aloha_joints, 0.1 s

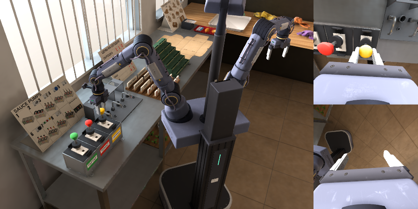R joints 42 -6 -20 87 -11 80 -62, 182 -567 377, 0 0 -100, 0 -100 0, 110. L joints 73 6 1 101 -8 53 -23, 164 584 225, 0 1 -100, 71 -71 0, 37. Torso joints 579. Base. Camera -1102 655 1232, 75 -24 -62, -30 -95 0
[1.279, 0.108, 0.025, 1.769, -0.137, 0.929, -0.409, 0.34, 0.729, -0.097, -0.347, 1.523, -0.199, 1.402, -1.077, 1.00, 0.579, 0.000, 0.000, 0.000]

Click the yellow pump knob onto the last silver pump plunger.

[1.280, 0.115, 0.025, 1.762, -0.133, 0.936, -0.412, 0.46, 0.729, -0.097, -0.347, 1.524, -0.199, 1.402, -1.076, 1.00, 0.579, 0.000, 0.000, 0.000]
